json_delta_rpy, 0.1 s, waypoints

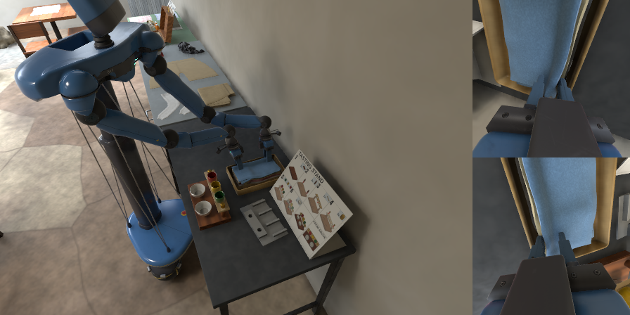R 528 203 882, 30 -10 -95, 66 -70 28, 30. L 656 324 883, 19 -20 -96, -66 70 -27, 29. Base. Camera 1009 -838 2015, -32 66 -68, 91 41 -3

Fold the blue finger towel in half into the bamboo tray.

{"right": {"position": {"x": -0.2, "y": -0.1, "z": 0.9}, "rotation": {"roll": -0.1, "pitch": 0.2, "yaw": 0.2}}, "left": {"position": {"x": 0.0, "y": 0.3, "z": 0.3}, "rotation": {"roll": 0.1, "pitch": 0.0, "yaw": 0.9}}, "base": {"forward": 0.1, "left": 0.2, "turn_left": 0.0}}
